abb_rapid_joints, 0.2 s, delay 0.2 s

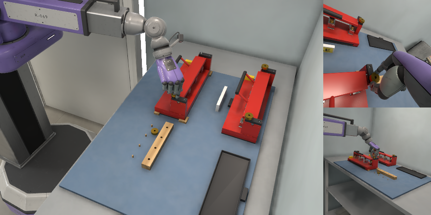R joints -15 86 98 -30 -64 59, 707 96 129, 0 1 -100, 81 -59 -1, 2, tips 14 31 121, 17 66 123, 7 32 75, -8 29 69, -16 30 59. Torso joints 668. Base. Camera 1026 -629 820, -33 64 -69, 89 46 0
MoveAbsJ [-14.7,86.4,98.1,-30.3,-64.4,59.0], vmax, fine, tool0;
g_MoveTo 2.5;
Set_thumb [14.4,31.4,121.0];
Set_index [16.7,65.7,122.8];
Set_middle [6.7,32.0,75.2];
Set_ring [-8.3,28.6,68.8];
Set_little [-16.3,29.9,59.2];
Set_torso [668.1];
Set_base [0.0,0.0,0.0];

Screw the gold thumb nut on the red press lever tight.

MoveAbsJ [-17.8,86.9,198.2,-34.8,-98.5,107.4], vmax, fine, tool0;
g_MoveTo 0.5;
Set_thumb [19.4,47.7,115.4];
Set_index [17.2,48.6,118.6];
Set_middle [6.7,32.0,71.2];
Set_ring [-8.2,28.3,63.8];
Set_little [-16.2,30.9,57.8];
Set_base [0.0,0.1,0.0];
